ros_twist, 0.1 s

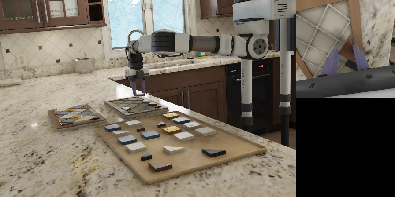R 533 -453 54, 0 0 -100, -100 6 0, 34. Base. Camera 1201 925 348, -45 -87 -21, -88 48 -9

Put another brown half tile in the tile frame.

twist: {linear: {x: -0.019, y: -0.048, z: -0.040}, angular: {x: 0.01, y: 0.08, z: -0.10}}
gripper: {position: 0.029}
cmd_vel: {linear: {x: 0.000, y: 0.000}, angular: {z: 0.00}}
